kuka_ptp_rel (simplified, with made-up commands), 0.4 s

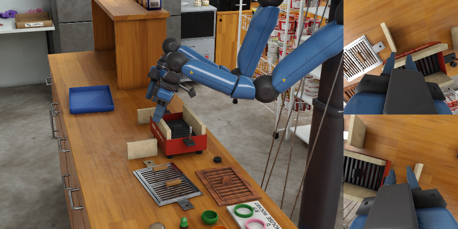R joints 24 10 113 16 -101 -35, 532 -349 139, 44 11 -89, 29 -96 3, 32. L joints -35 38 73 1 -93 -4, 596 -146 148, 25 -19 -95, -63 -77 -1, 32. Torso joints 831. Base. Camera 1221 1281 839, -39 -83 -40, -90 43 0

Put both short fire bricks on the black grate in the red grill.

R: PTP_REL {A1 4.04, A2 -3.29, A3 -2.65, A4 -5.77, A5 8.93, A6 14.09}
L: PTP_REL {A1 0.09, A2 4.96, A3 -18.55, A4 -9.93, A5 17.13, A6 27.55}
